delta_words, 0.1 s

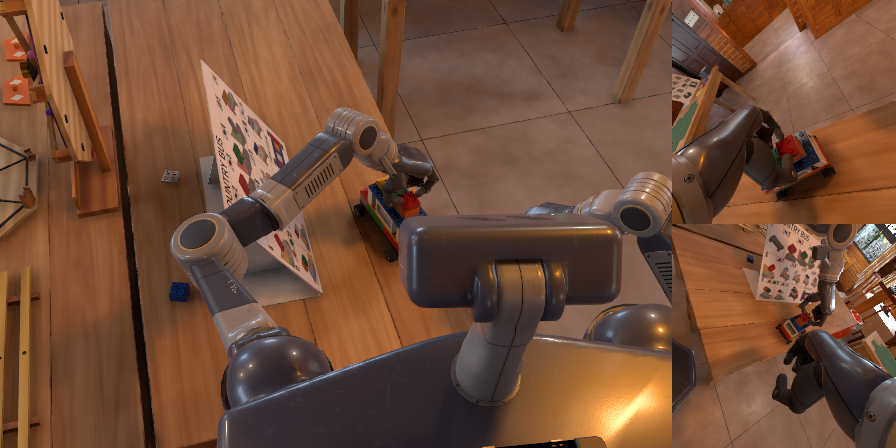R 313 927 688, 0 100 0, -81 0 59, 7, tips 18 31 107, 18 63 107, 7 43 74, -10 40 66, -21 39 60. L 133 991 883, 0 100 -1, -89 0 -46, 16, tips 17 -25 108, 17 -66 109, 7 -45 63, -10 -43 56, -22 -41 51. Base. Camera 1129, 0 77 64, 100 0 0

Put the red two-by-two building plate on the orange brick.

R right 0 tipaway 0t500500500i500500500m500501501r500500500l500500500 L down 2 away 1 tipnear 3 close 15t500487493i503516491m500500500r500500500l501501501 B500500500
